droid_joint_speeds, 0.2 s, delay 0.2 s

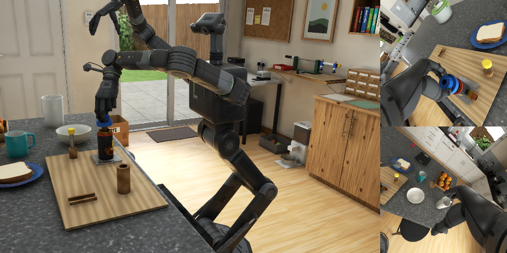R joints 133 33 -74 74 -92 108 -139, 465 -196 473, 0 0 -100, 100 0 0, 96, tips 15 -12 123, 21 106 124, 4 106 125, -13 107 122, -28 104 102. L joints 119 18 -111 80 85 -101 115, 554 150 187, -1 0 -100, -48 -88 0, 31, tips 16 -23 124, 24 -69 125, 5 -68 125, -10 -43 56, -22 -41 50. Torso joints 306. Base. Camera 776 1404 565, -40 -86 -31, -91 41 3

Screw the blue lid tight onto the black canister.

[0.00, 0.00, 0.00, 0.00, 0.00, 0.00, 0.00, 0.00, 0.000, 0.000, 0.000, 0.000, 0.000, 0.000, 0.000, 0.000, 0.000, 0.000, 0.000, 0.000, 0.000, 0.000, 0.000, -0.05, -0.01, -0.04, 0.03, -0.06, 0.05, 0.07, 0.83, 0.000, 0.000, 0.000, 0.000, 0.000, 0.000, 0.000, 0.000, 0.000, 0.000, 0.000, 0.000, 0.000, 0.000, 0.000, 0.001, 0.000, 0.000, 0.00]
